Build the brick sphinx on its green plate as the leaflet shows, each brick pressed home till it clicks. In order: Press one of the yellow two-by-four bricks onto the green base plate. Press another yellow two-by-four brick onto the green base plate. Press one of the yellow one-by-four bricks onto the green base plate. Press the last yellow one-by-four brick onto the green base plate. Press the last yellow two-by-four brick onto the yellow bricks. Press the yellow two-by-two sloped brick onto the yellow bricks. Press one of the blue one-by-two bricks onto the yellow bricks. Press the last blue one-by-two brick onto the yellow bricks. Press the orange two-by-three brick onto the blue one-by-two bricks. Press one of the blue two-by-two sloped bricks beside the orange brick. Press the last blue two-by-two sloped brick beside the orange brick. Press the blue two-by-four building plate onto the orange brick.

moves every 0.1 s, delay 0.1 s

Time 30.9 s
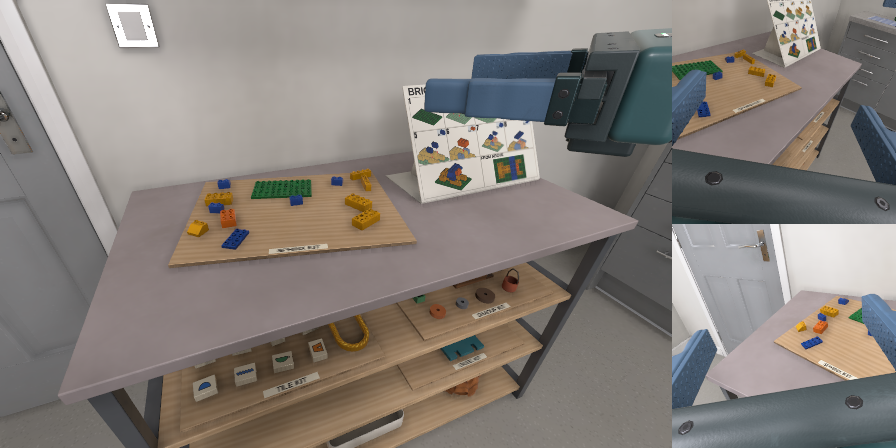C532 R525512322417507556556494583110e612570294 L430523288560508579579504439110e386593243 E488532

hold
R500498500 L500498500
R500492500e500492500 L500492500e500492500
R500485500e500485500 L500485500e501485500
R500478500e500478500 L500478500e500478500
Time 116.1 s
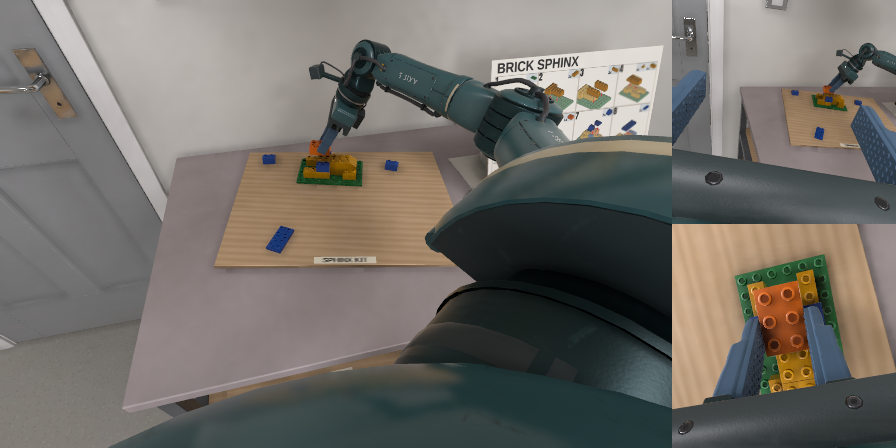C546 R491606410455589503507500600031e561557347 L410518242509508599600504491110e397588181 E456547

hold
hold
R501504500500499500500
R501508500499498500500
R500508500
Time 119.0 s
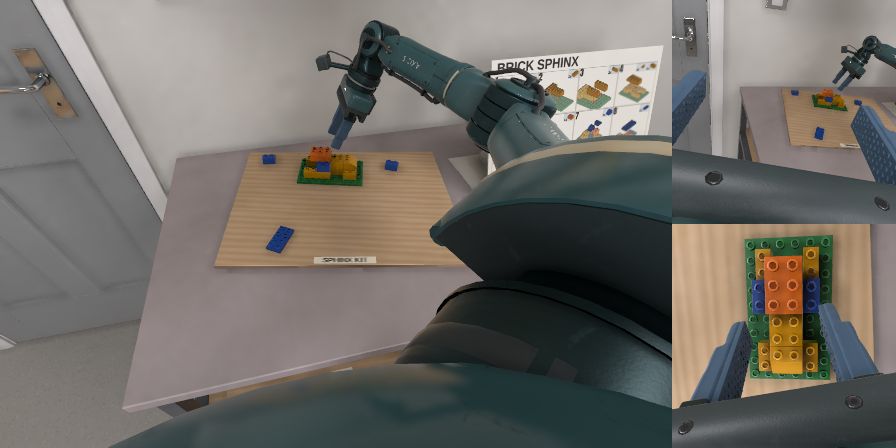C546 R499601410461592492483501598052e558554349 L410518242509508599600504491110e397588181 E456547

R522505502502482495500
R522504502502481495500
R522504502502481495500
R522504503503482495500
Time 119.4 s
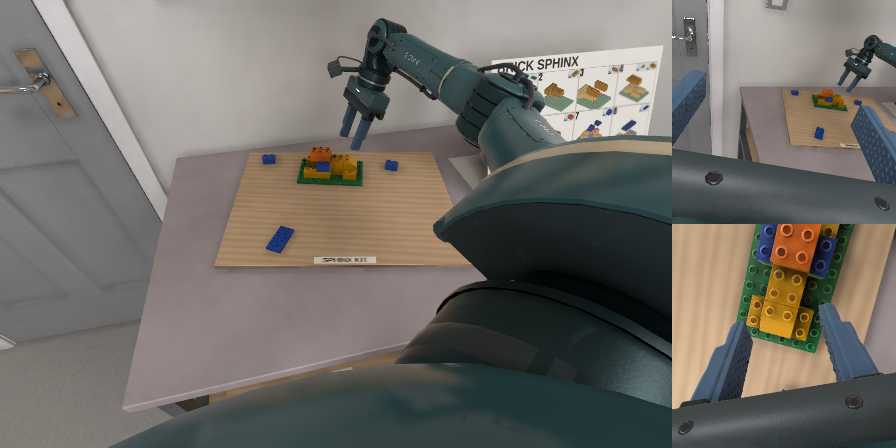C546 R509604411472595485454501589052e553552350 L410518242509508599600504491110e397588181 E456547

R522504503503482495500
R522504503503481495500
R521504503503481496500
R522504503504482496500
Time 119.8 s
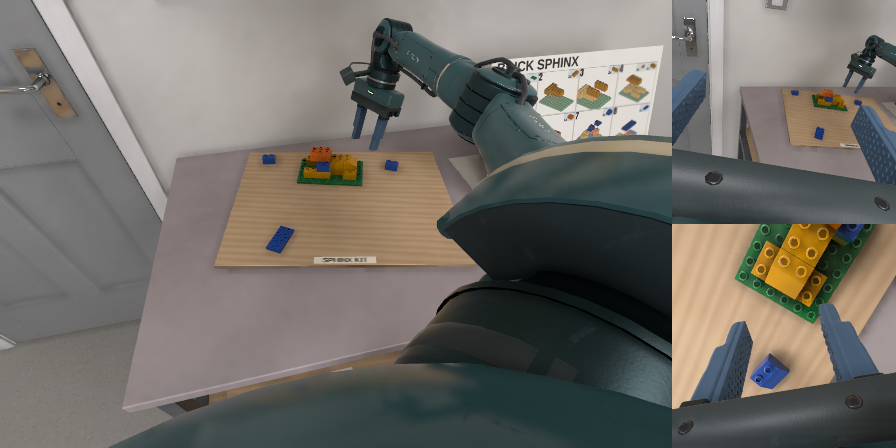C546 R517605412481597483434501575052e552551350 L410518242509508599600504491110e397588181 E456547

R522504503504482496500
R522504503504481496500
R522504504504481497500
R522504504505482497500
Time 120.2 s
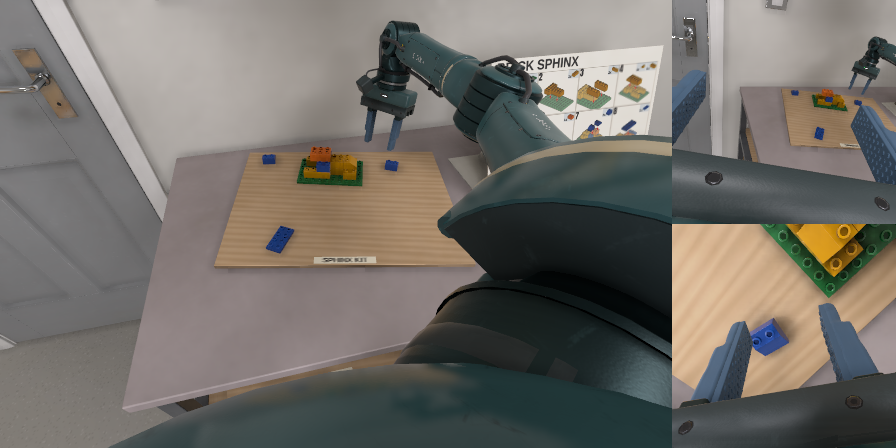C546 R527607414491598485417501555052e553551350 L410518242509508599600504491110e397588181 E456547

R520506504505483498500
R518510504504484498500
R513515503503488499500
R507519501502494499500
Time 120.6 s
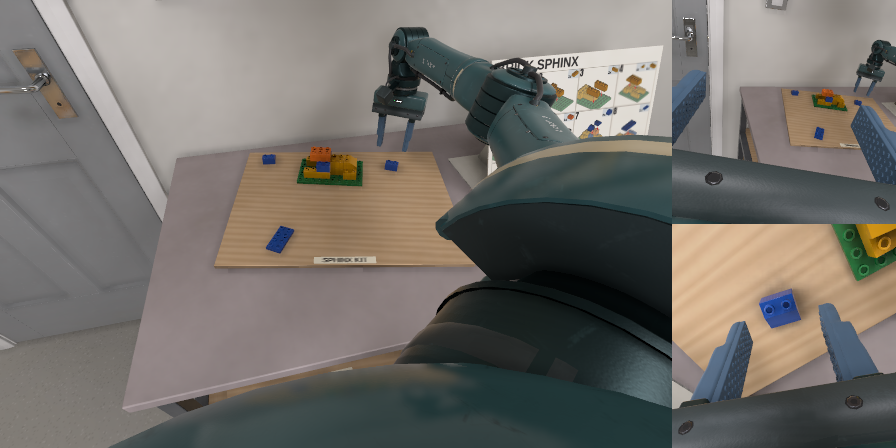C546 R535610416496599489406500533052e557551349 L410518242509508599600504491110e397588181 E456547

R502516500
R500508500
hold
R500500500
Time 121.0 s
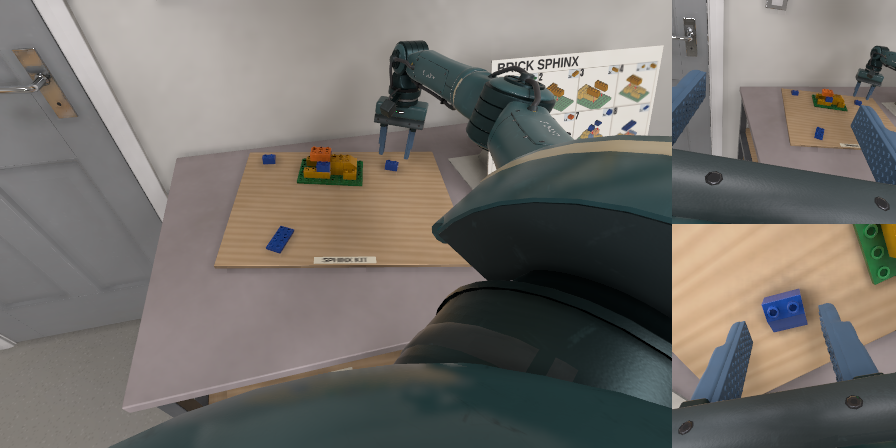C546 R536615416497599490405500531052e558553349 L410518242509508599600504491110e397588181 E456547

hold
R500504500500499500500
R499511499500496501500
R499515499499496501500
R500515500
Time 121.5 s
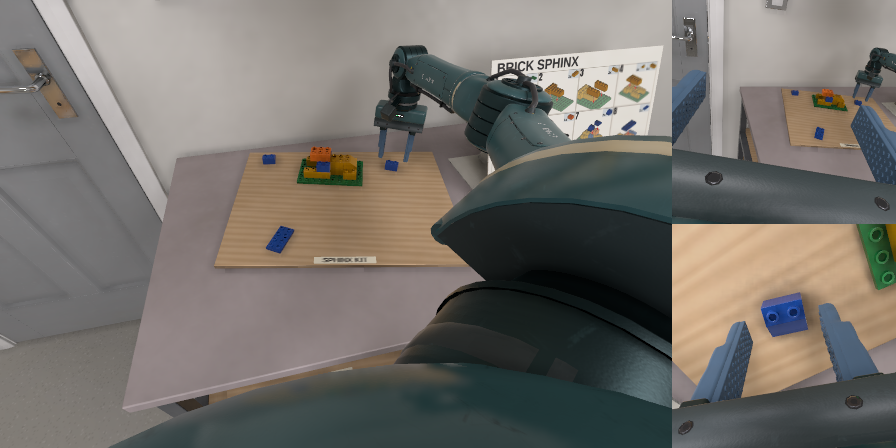C546 R535619415497599490404500527052e556555349 L410518242509508599600504491110e397588181 E456547

R500512500
R500508500
R500504500
hold
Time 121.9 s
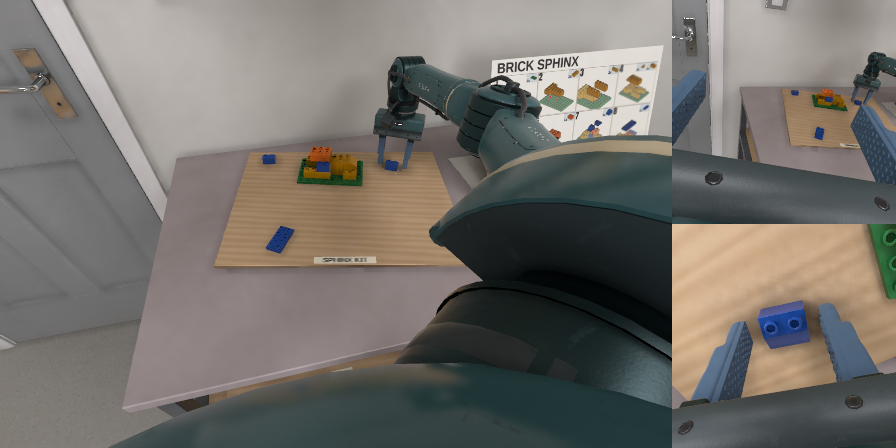C546 R536622415497599489404500527052e555556349 L410518242509508599600504491110e397588181 E456547

hold
R500500500501500500470
hold
R500500500500500500500
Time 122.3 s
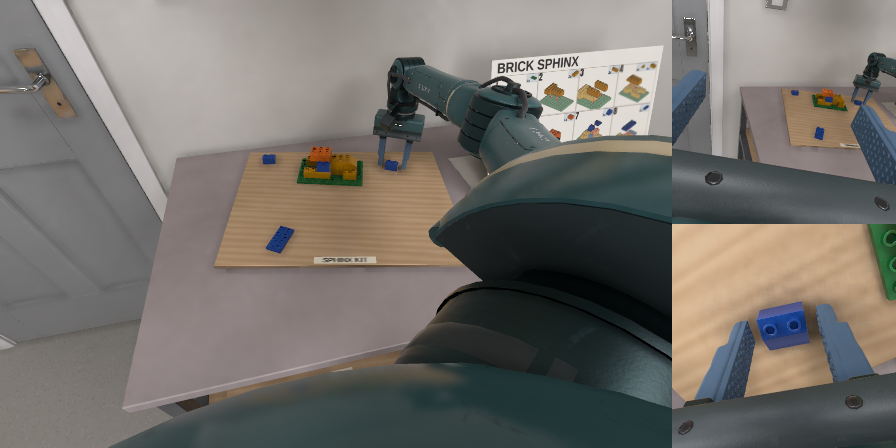C546 R535623415497599490404500527044e555556349 L410518242509508599600504491110e397588181 E456547

hold
hold
hold
R500498500
R500487500500501500500
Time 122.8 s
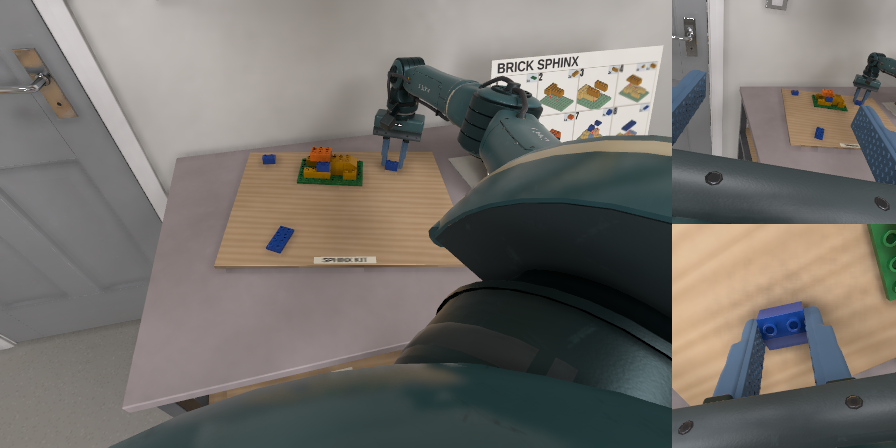C546 R535623415497599490404500527031e555556349 L410518242509508599600504491110e397588181 E456547

R498477500500504500500
R495479499500510500500
R491487497500516500500
R490493497500519500500
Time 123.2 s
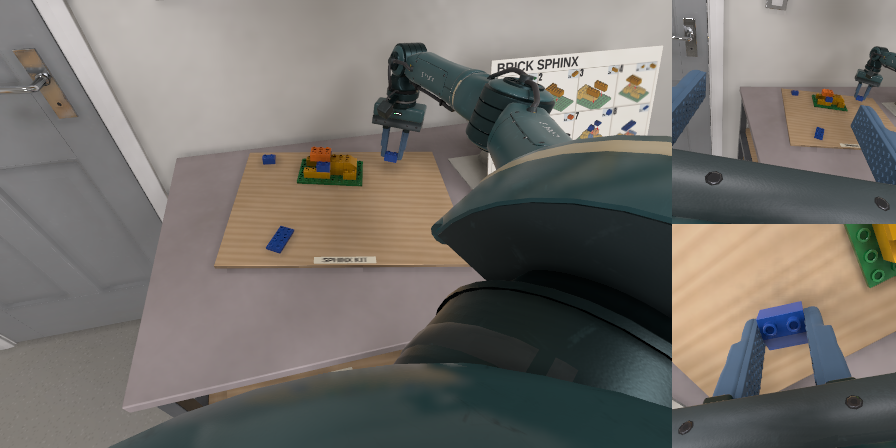C546 R534615415496599490407500536031e558554349 L410518242509508599600504491110e397588181 E456547

R489494497499520500500
R489495497499520500500
R488495497500520501500
R489496497500520501500
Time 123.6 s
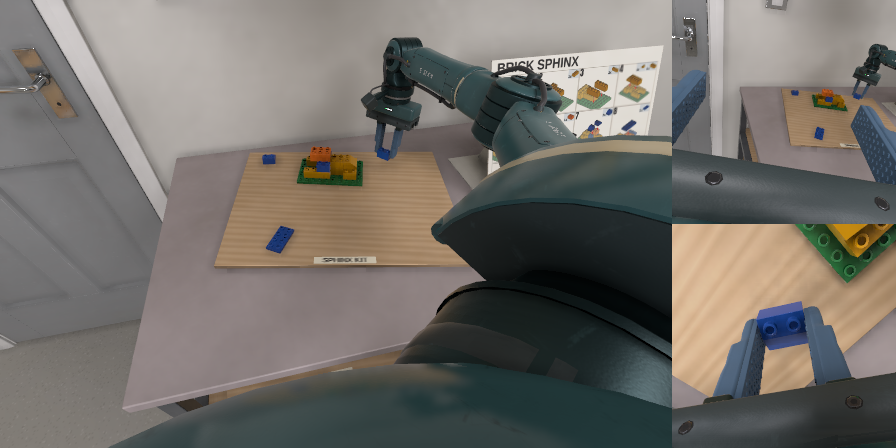C546 R529613414493599492423500564031e560553348 L410518242509508599600504491110e397588181 E456547

R490495497500520500500
R490496497500520500500
R489496497500520500500
R489495497500520500500
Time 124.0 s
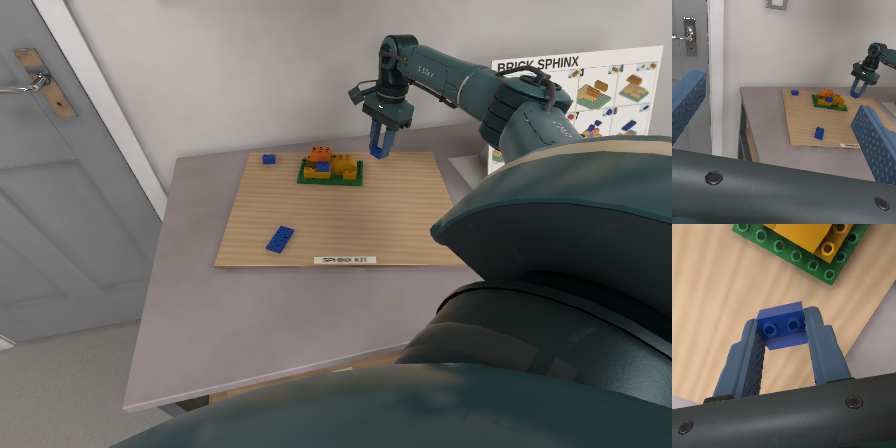C546 R525611412491599494442500582031e562553348 L410518242509508599600504491110e397588181 E456547

R489495497500519500500
R490495497500520500500
R490495497500520500500
R490495497500520501500
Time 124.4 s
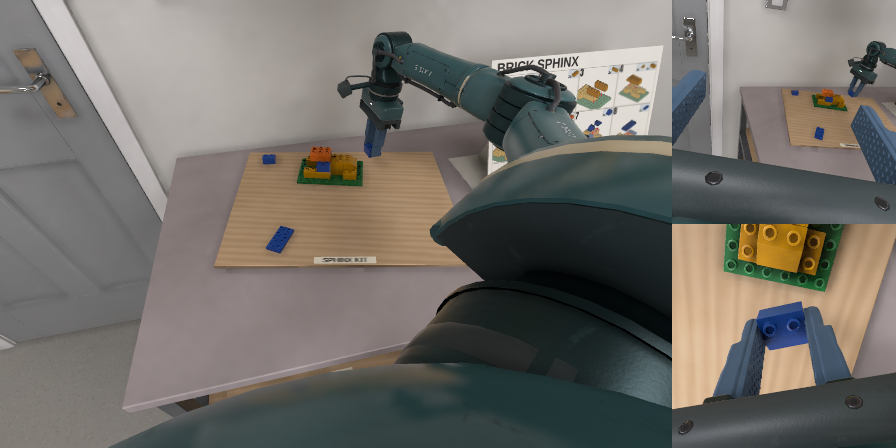C546 R521609411490599497468500595031e563553347 L410518242509508599600504491110e397588181 E456547

R489495497500520501500e502495501
R489496497500520500500
R490495497500520500500
R490495497500520500500
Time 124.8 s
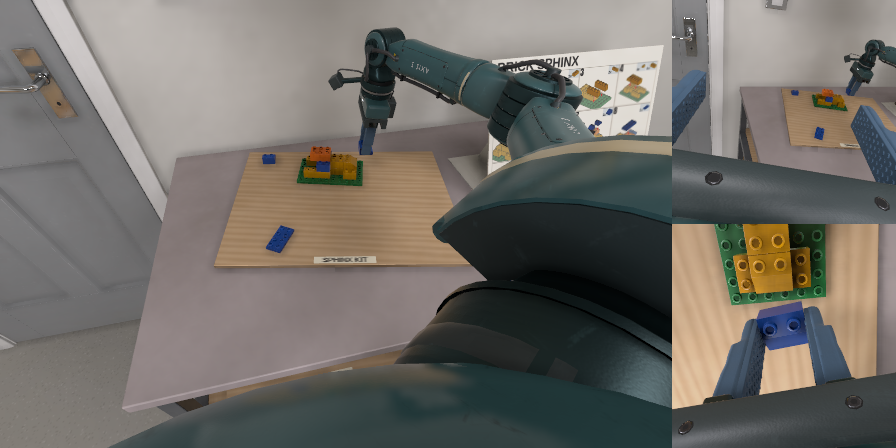C546 R516607410489599500496500600031e564551347 L410518242509508599600504491110e397588181 E456547

R490495498500520500500
R489495497500520500500
R490495497499520500500
R490495497500519500500
